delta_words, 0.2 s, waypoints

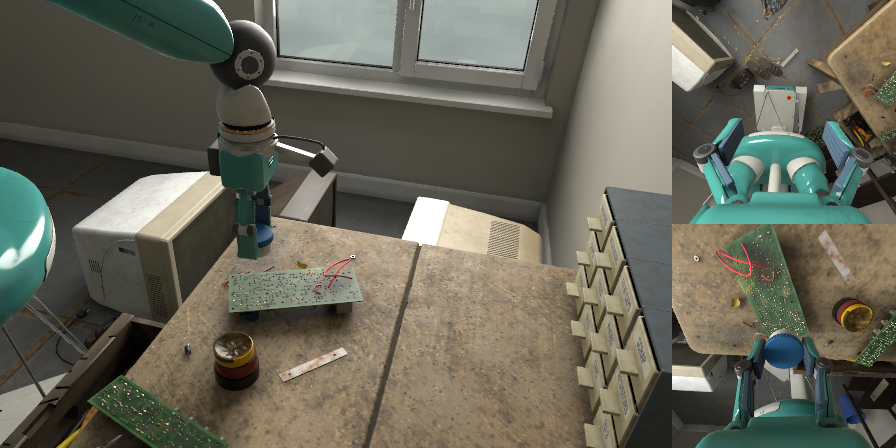R -96 393 587, 0 100 1, -19 1 -98, 46. L -254 222 927, 0 100 0, 49 0 -87, 96. Camera 512, 1 54 84, 100 -2 0

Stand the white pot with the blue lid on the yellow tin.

R left 5 up 4 near 56 tipaway 0 close 3 L right 0 tipaway 0
